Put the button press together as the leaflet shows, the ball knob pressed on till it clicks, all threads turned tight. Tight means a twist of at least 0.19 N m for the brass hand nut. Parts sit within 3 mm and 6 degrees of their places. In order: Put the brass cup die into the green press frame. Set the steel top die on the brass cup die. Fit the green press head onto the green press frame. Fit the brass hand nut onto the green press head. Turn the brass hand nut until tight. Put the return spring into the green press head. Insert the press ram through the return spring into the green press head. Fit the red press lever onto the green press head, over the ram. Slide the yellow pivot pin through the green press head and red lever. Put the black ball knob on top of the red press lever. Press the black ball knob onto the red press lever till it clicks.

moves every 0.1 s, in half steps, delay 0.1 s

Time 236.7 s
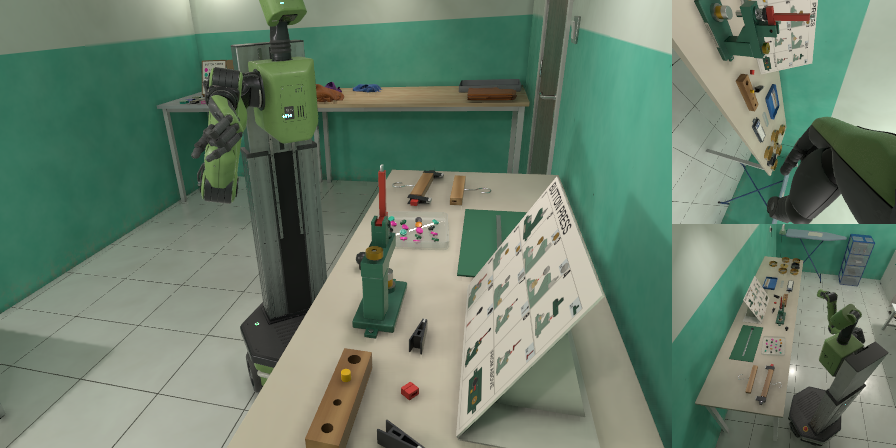C524 R420563487441551437574502432017t515525624i515570626m506543574r490540566e408601553

B496500427
B496500434
R502498502 B496500441
R502498500500500500500 B497500449
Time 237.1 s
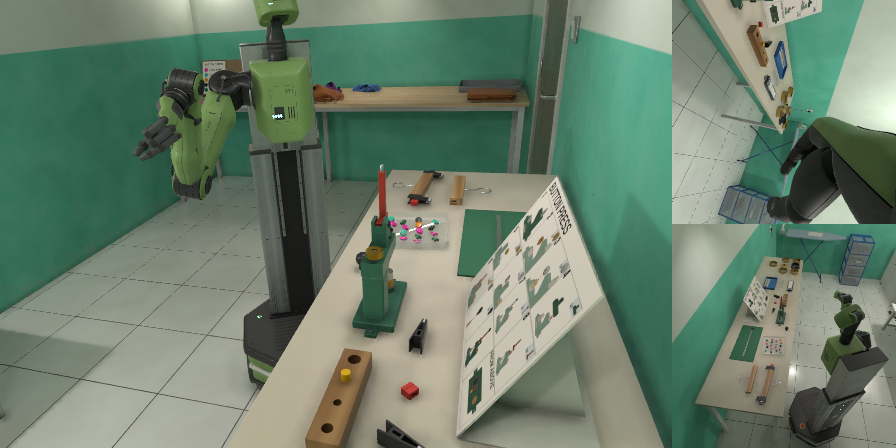C524 R387563499429551451558502419017t515525624i515570626m506543574r490540566e390601565

R502500500 B498500458
R502500500 B498500469
B498500479
R502500500500500500500 B499500490
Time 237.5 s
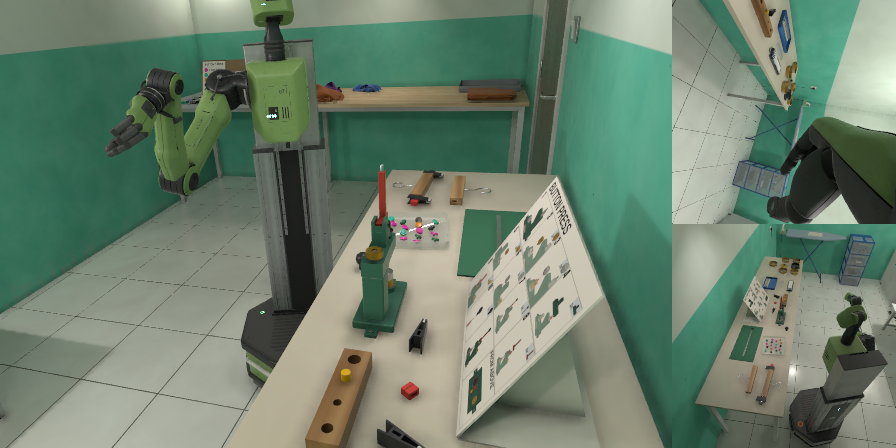C524 R370563508424551459549502413017t515525624i515570626m506543574r490540566e381601572

R502500498 B504500502
B513500516
B525501532
R503502492 B536502547
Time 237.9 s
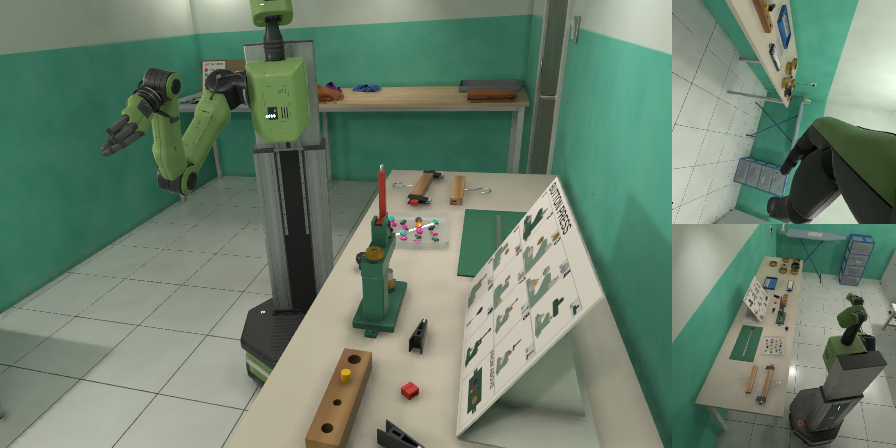C524 R371563507425551459549502413017t515525624i515570626m506543574r490540566e382601570

R505504491 B546503558
R506502495500500500500 B553503565
B559504571
B562504576
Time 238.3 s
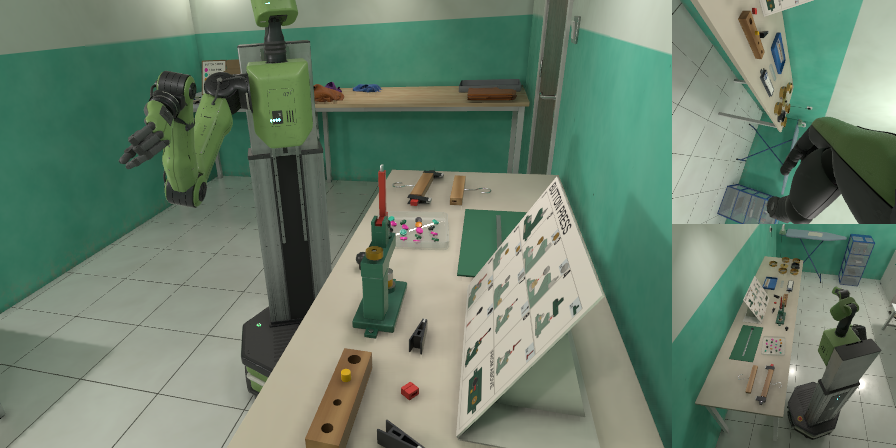C524 R401563473434551445564502424017t515525624i515570626m506543574r490540566e404601533

B564505578
B562505575
B557504569
B551503560
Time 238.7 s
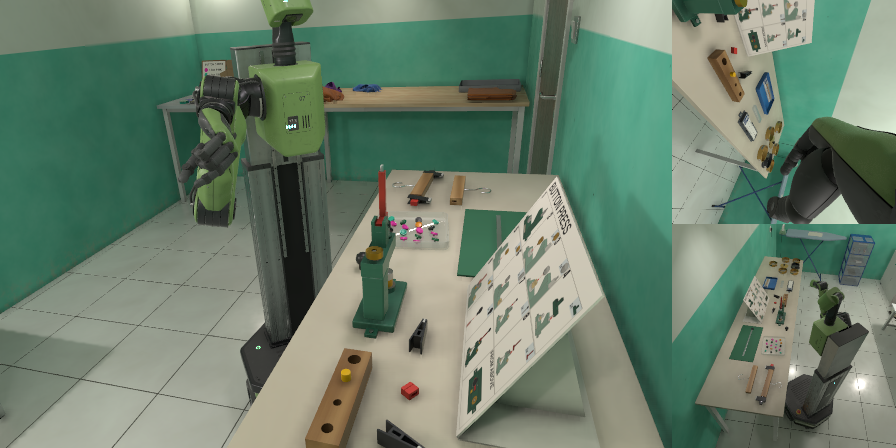C524 R446563439448551432580502440017t515525624i515570626m506543574r490540566e435601500

B542503551
B533502540
B521501525
R496496504 B510501510
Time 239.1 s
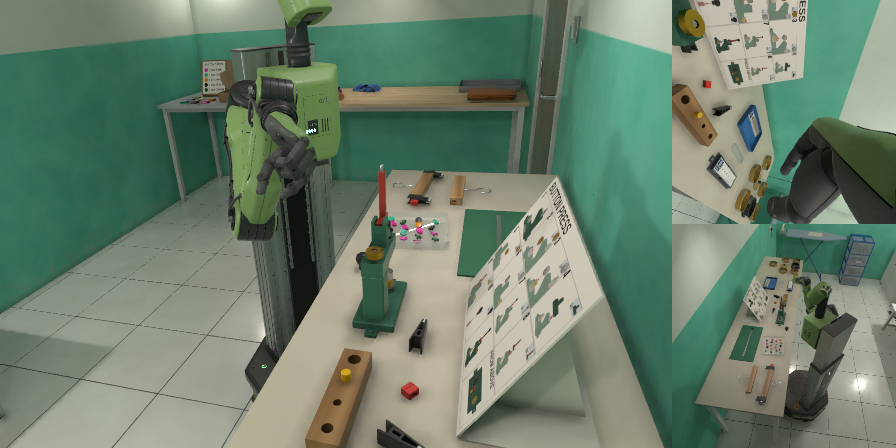C524 R477563424458551425588502452017t515525624i515570626m506543574r490540566e454601484

R492496505
hold
hold
hold
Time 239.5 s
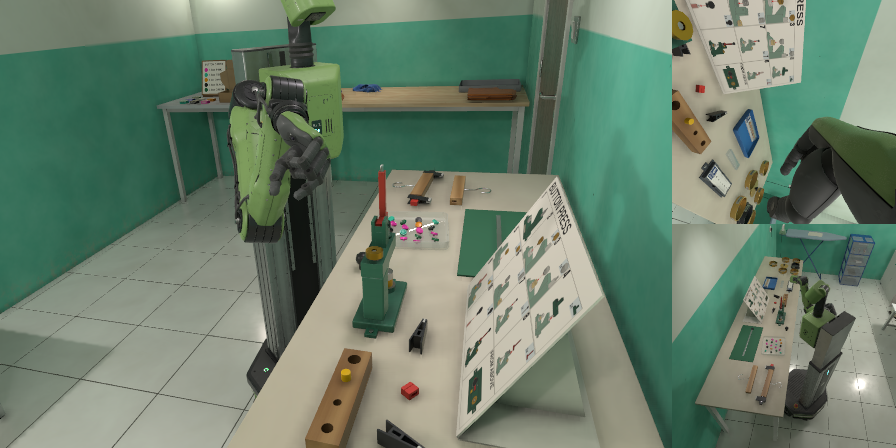C524 R478563424458551425588502452017t515525624i515570626m506543574r490540566e454601484

hold
hold
hold
R505512493504500500500t500499500i500501500
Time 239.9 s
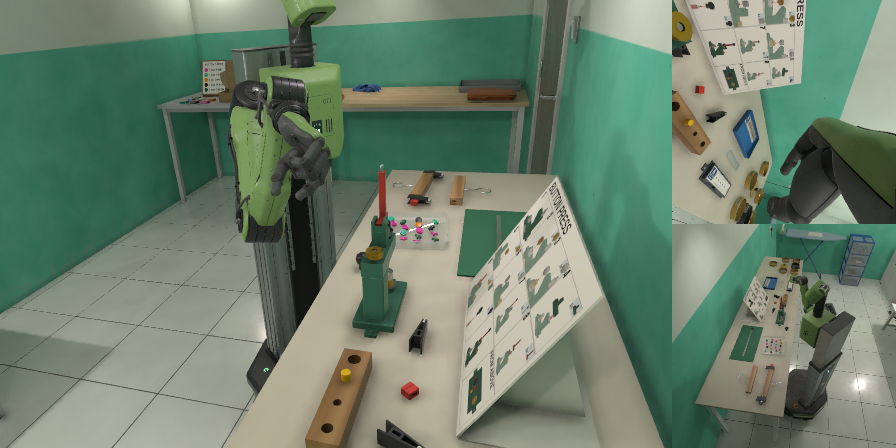C524 R479563423458551425588502452017t515525624i515570626m506543574r490540566e455601484

R512530485508500499500
R521556474516502496500
R531576467522502496500
R534590462524502496500
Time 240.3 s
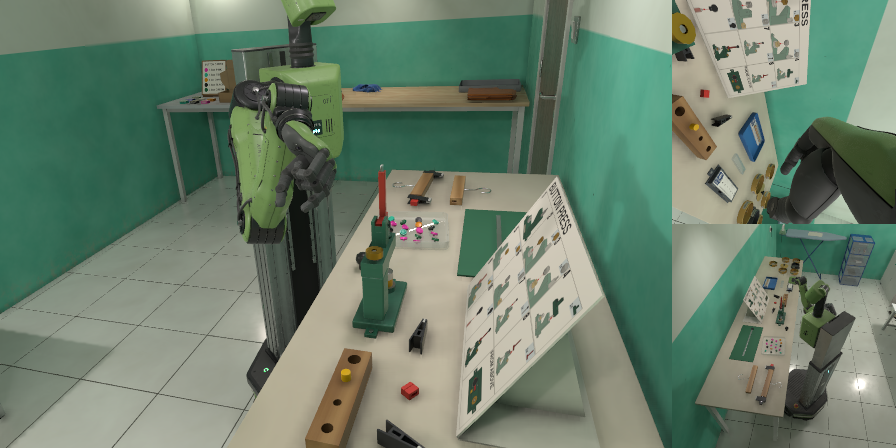C524 R482571420458558430587504452018t515524624i515571626m506543574r490540566e456604486

R536594462522502496500
R536594462517502494500
R536594462513502493500
R536594460507500493500
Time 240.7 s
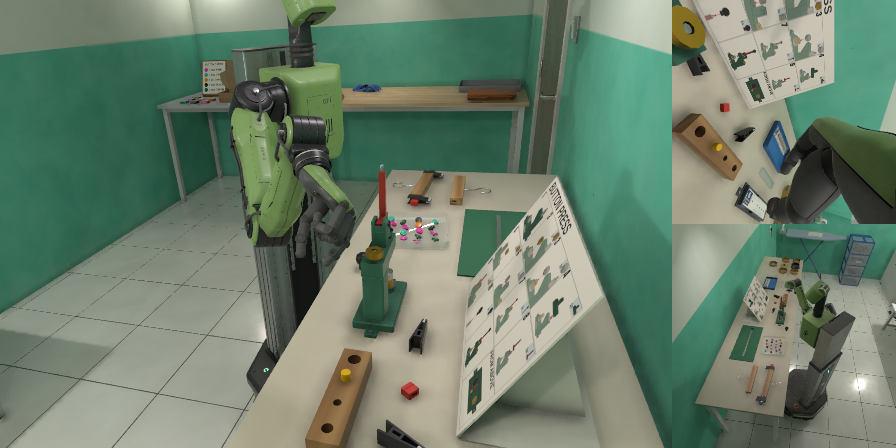C524 R489591412459569440587509451018t515524624i515571626m506543574r490540566e459608490

R536592458501498492500
R534590460497498490500
R529582467493498491500
R522564476491496493500
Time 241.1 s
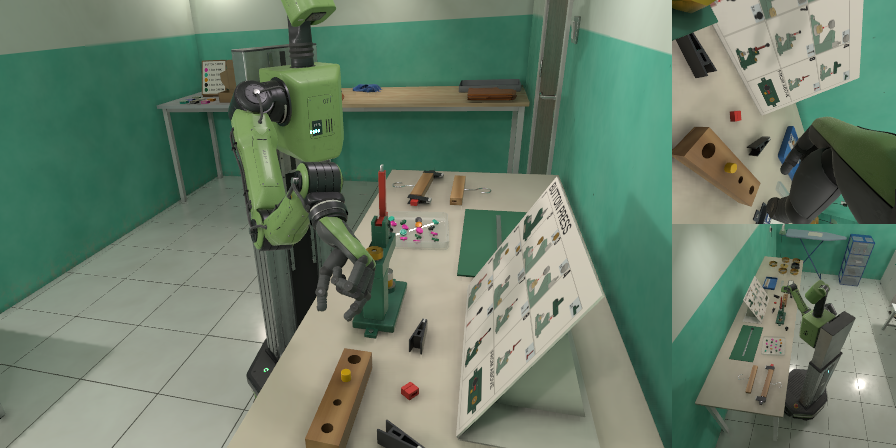C524 R496611403463572441587504451018t515524624i515571626m506543574r490540566e459612494

R515542486493496495500
R508520495496498496500
hold
R502498500
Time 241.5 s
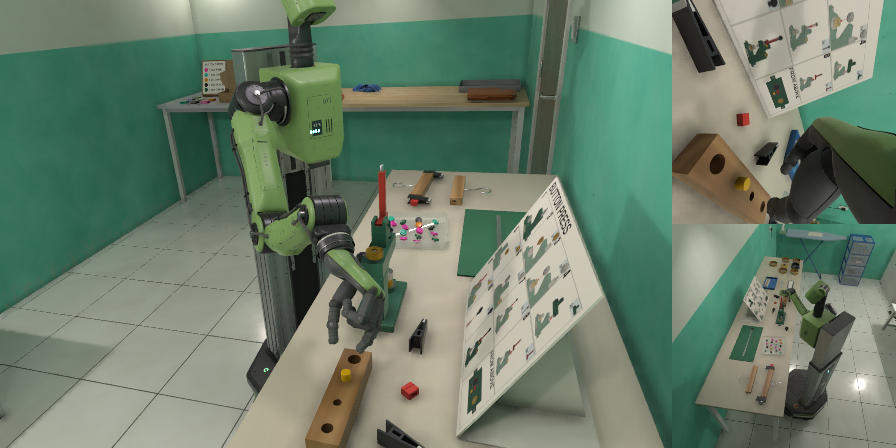C524 R499618401466570437588500452018t515524624i515571626m506543574r490540566e458614496

hold
R500502500
R500514500
R498530498
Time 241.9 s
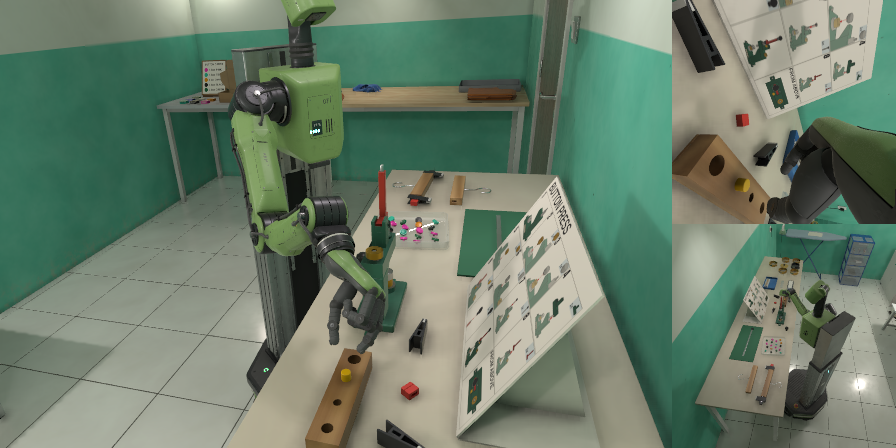C524 R499619400467570437588499453018t515524624i515571626m506543574r490540566e458614496

R498544496
R495550494502500500500
R497546494
R498538496
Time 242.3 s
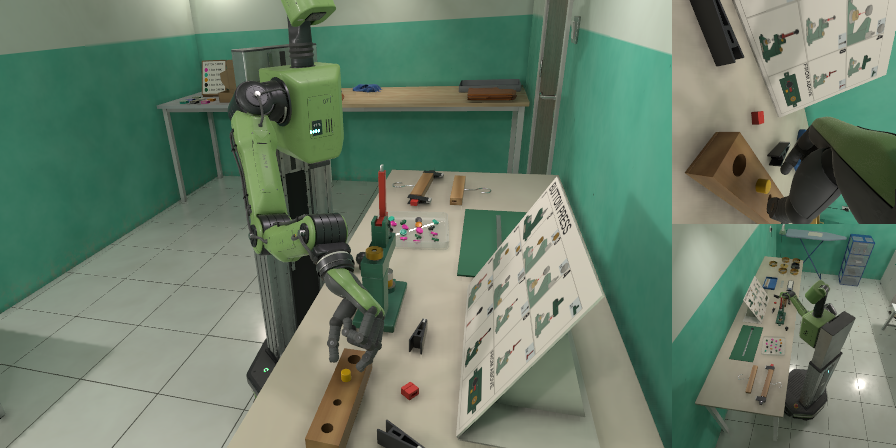C524 R498629399466571438588500452018t515524624i515571626m506543574r490540566e457616498

R500522498
hold
hold
hold
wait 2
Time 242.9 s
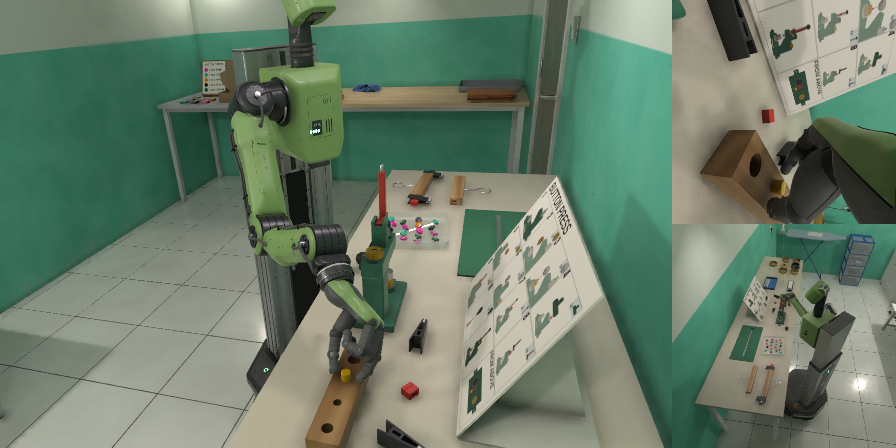C524 R498632399467571438588500453018t515524624i515571626m506543574r490540566e457617499

R500498500
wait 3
Rt500505500i500494500
hold
R498500500i500494500
Rt500504500i500494500
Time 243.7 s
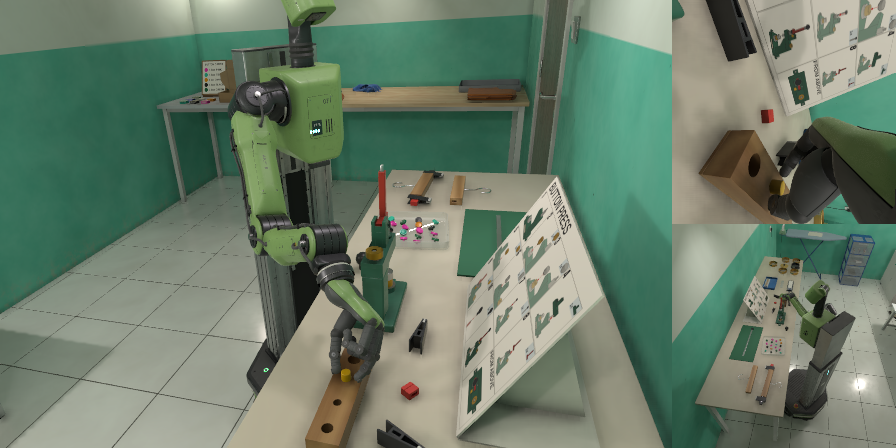C524 R498631399467571438588500453011t515528624i515565626m506543574r490540566e457617498

R500500500t500504500i501494500
Ri501494500
Rt500504500i501494500
Rt500502500
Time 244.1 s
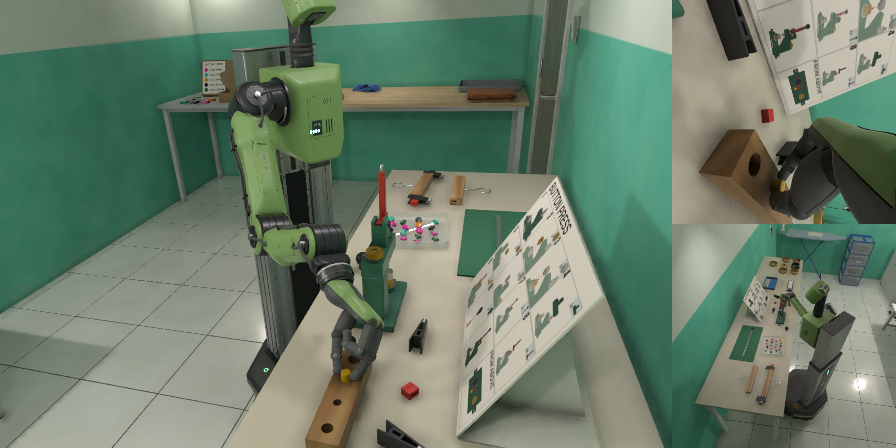C524 R498631399467571438588500452005t515531624i516560626m506543574r490540566e457617498

Rt500504499i500495498
Rt501509497i501491496m500500497r500500497
Rt501513496i502488495
Rm500500497r500500497
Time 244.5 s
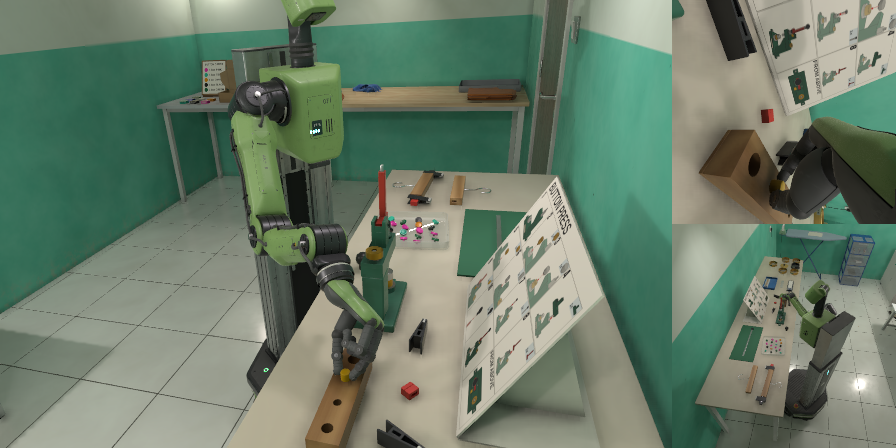C524 R498632399467571438588500453003t515532624i516558625m506543572r490540564e457617498

Rt501513496i502488496m500500497r500500497
Rm500500497r500500497
Rm500500497
Rm500500497r500501497
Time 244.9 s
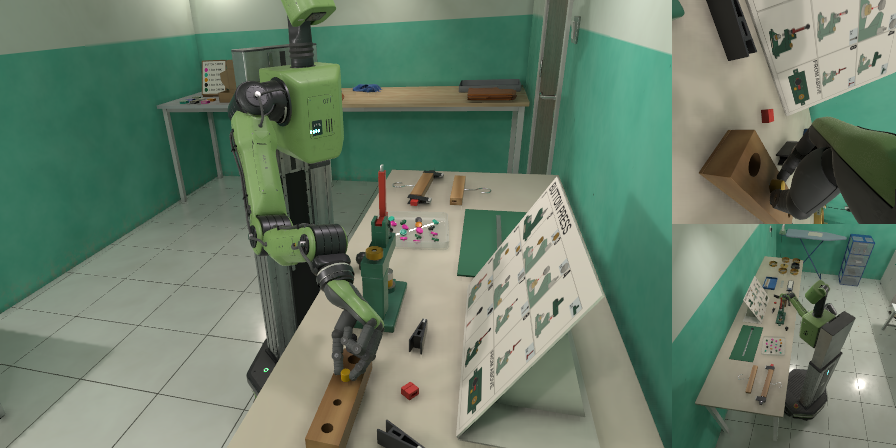C524 R498632399467571438588500453003t515532624i516558625m506544568r490540560e457617498

hold
R500492500m500500497r500501497
R500478500
R500462500500500500500m500500497r500501498
R500450500500502500500
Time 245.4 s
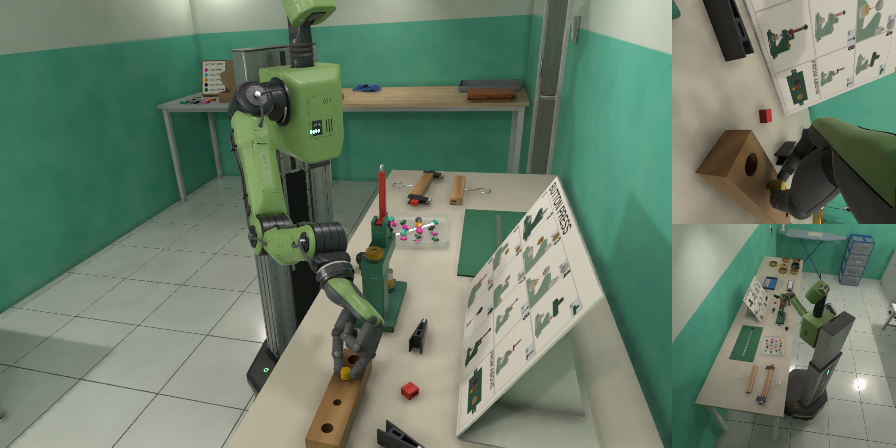C524 R498629399466571438588500452003t515533624i516558625m506544565r490541557e457616497

R494444499500504500500
R483438496502506500500m500501499r500501499
R459440492504514500500
R432444487504522500500
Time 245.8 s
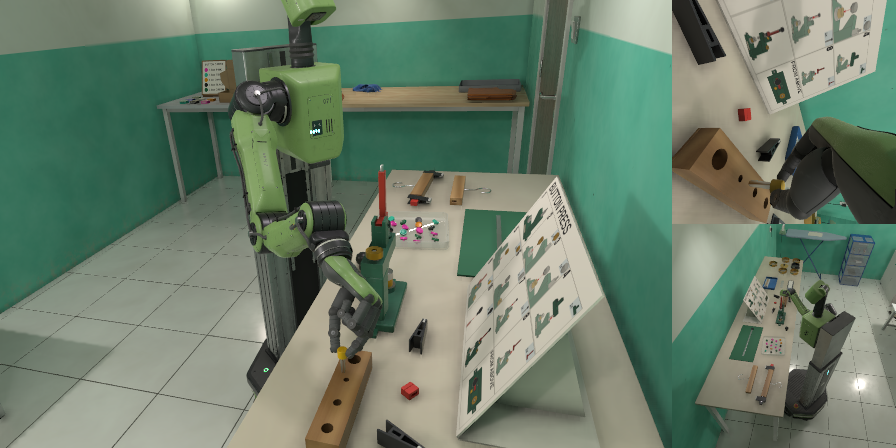C524 R496619399465571439587500450003t515533624i516558625m507544563r490542556e458613494

R412452487506528497500
R406454488504530498500
R407456492504530498500
R407452496504532496500
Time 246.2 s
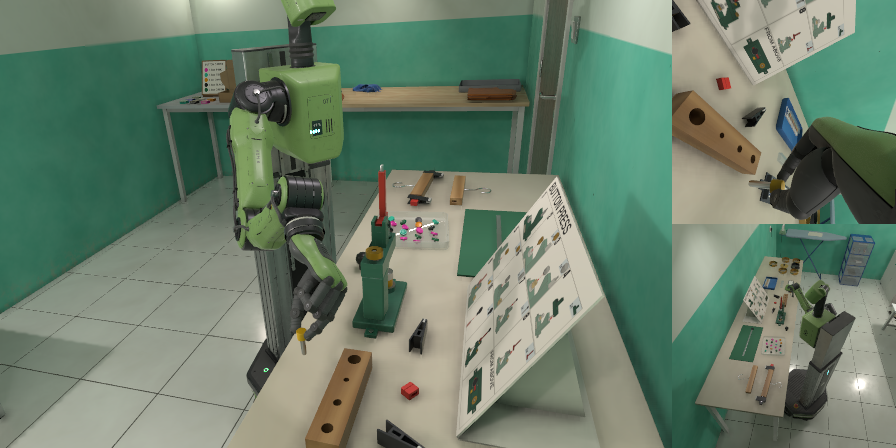C524 R478607396455574450575501434004t515533624i516558625m507545563r490543556e447607487

R406448502502534496500
R408446505502532496500
R412446509500532496500
R417444513499532494500
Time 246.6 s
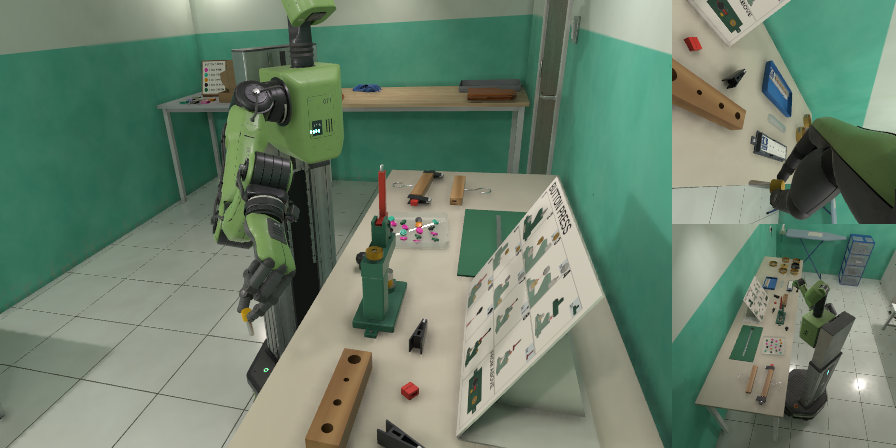C524 R458596397447576463557499418004t515533624i516558625m507545563r490543556e437601483

R429452513500528496500
R449464511500520496500
R471480507500512498500
hold
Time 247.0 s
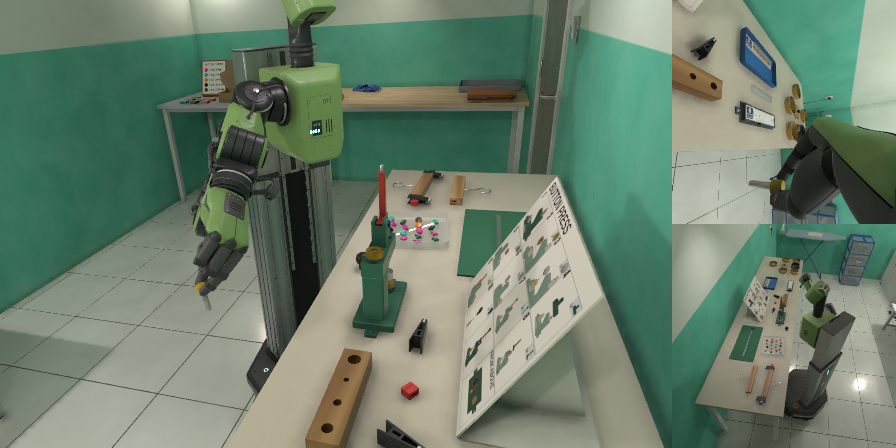C524 R445588400444578472542497409004t515533624i516558625m507545563r490543556e431596481

hold
hold
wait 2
R500502502
hold
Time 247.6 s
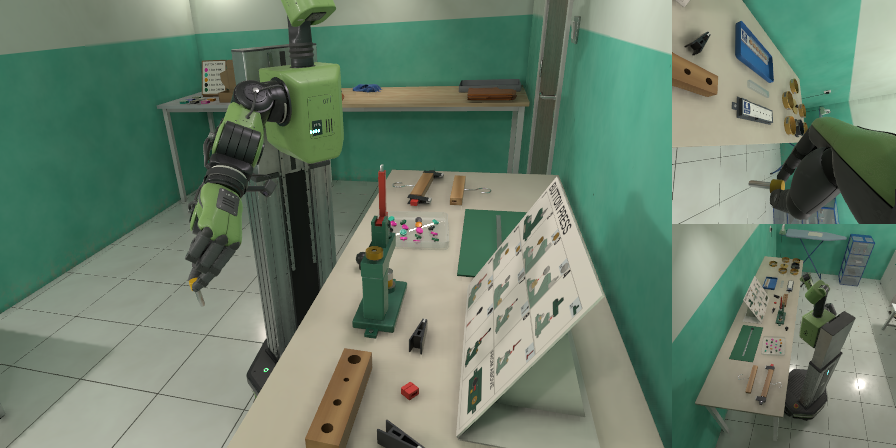C524 R445587400444578472541497409004t515533624i516558625m507545563r490543556e431596481

hold
hold
B497500501
B491500506
B481500516
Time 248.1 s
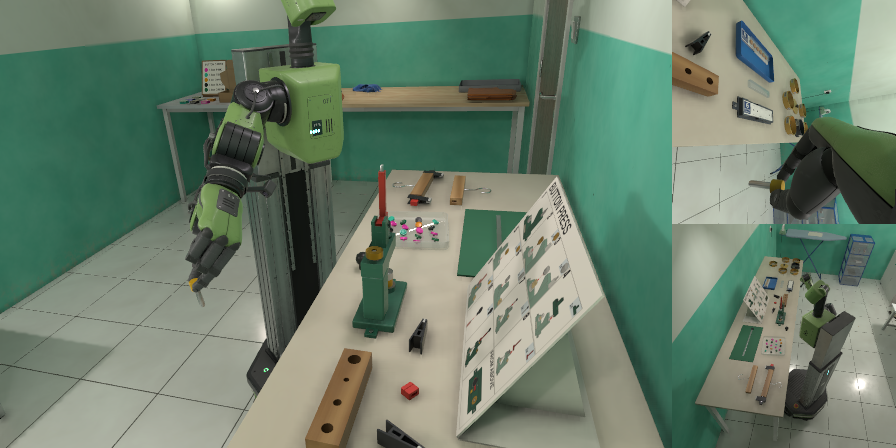C524 R444587400444578473541497409004t515533624i516558625m507545563r490543556e430596481

B470499529
B460498543
R502496504 B452497551
B445496555
